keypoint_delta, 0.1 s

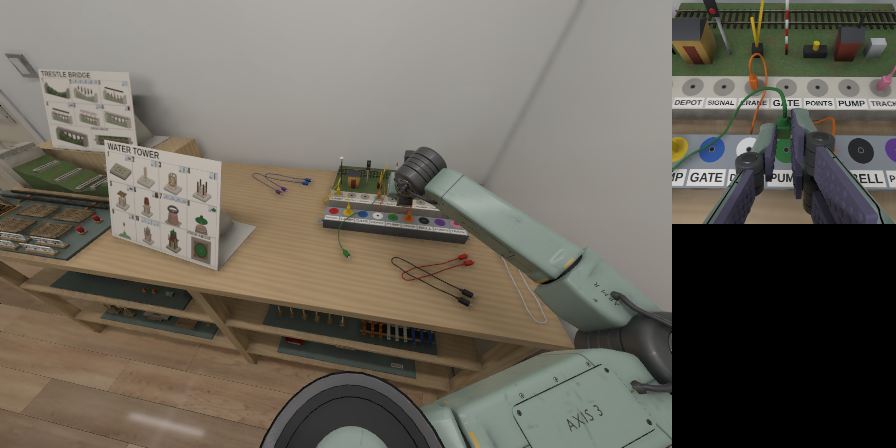R 183 386 542, 11 71 70, 99 0 -16, 11. Base. Camera 532, 0 68 73, 100 0 0

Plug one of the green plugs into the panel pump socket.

R505526505512498498491498502 B500500500
